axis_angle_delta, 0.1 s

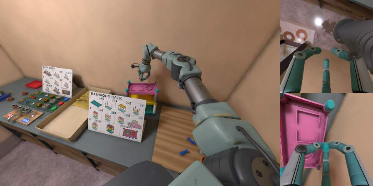R 694 -417 296, 28 2 -96, 62 -77 16, 18, tips 0 -18 146, 14 8 146, -15 7 146. L 296 322 363, 0 0 -100, 0 -100 0, 34, tips 0 25 146, 21 -12 147, -21 -13 147. Base. Head -30 37. Camera 94 -47 687, 69 -40 -61, -50 -86 0

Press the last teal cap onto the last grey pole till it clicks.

right position: 0.6 0.3 -0.3; rotation: -0.01 0.33 0.94 0.5; gripper: 0.3; thumb: 0.0 1.4 -0.7; index: -1.1 -0.8 -0.6; middle: 1.4 -1.0 -0.8
left position: 0.6 0.3 -0.2; rotation: -0.24 0.97 -0.02 0.3; thumb: 0.0 0.0 0.0; index: 0.0 0.0 0.0; middle: 0.0 0.0 0.0
base: 0.1 0.1 -0.1
head: -0.1 0.0
